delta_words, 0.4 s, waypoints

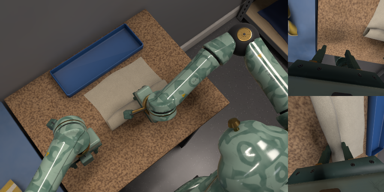R 56 1107 382, -25 91 34, -55 -42 72, 36. L -110 1005 180, 5 100 -6, 79 0 61, 61. Base. Camera 1138, 6 94 35, 100 -6 0

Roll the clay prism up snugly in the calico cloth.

R left 2 down 1 away 2 tipnear 4 tipright 3 close 8 L right 0 B500500500
